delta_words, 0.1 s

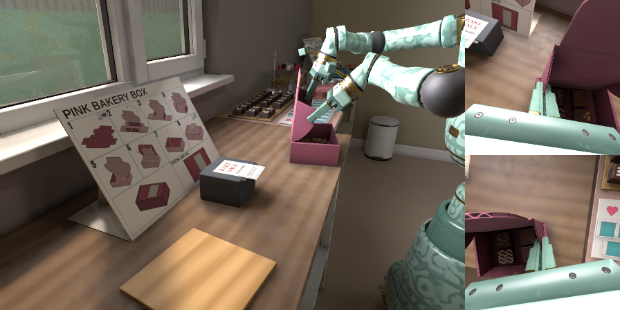R 270 257 1126, -35 93 4, 10 -1 100, 2. L 238 272 915, -68 71 20, 29 1 96, 2. Base. Camera 425, 0 39 92, 100 0 0

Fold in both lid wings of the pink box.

R right 8 down 5 near 8 cw 9 tipleft 5 close 2 L right 9 down 7 away 7 tipaway 2 ccw 9 tipleft 5 close 2 B500500500
